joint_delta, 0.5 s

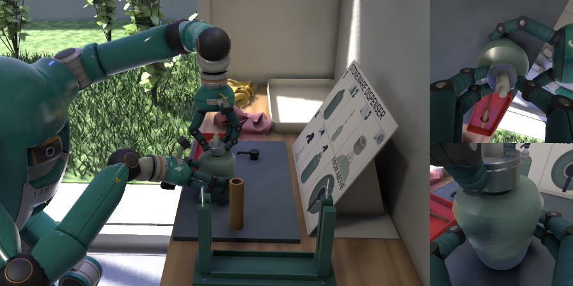R joints 78 45 -47 122 26 -54 135, 559 60 68, 64 66 -38, 71 -70 -1, 78, tips 0 -50 145, 12 46 146, -12 45 147. L joints 130 49 -75 81 -76 99 -86, 558 70 146, 1 0 -100, -84 -54 -1, 27, tips 0 25 144, 12 -23 147, -12 -15 145. Torso joints 351. Base. Camera 857 -875 651, -27 85 -45, 96 30 -2

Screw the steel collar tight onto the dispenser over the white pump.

R501501495494504508492485t500531496i500476498m500476497 L503493499491502502515508t500505500i500495500m500495501 B500500500
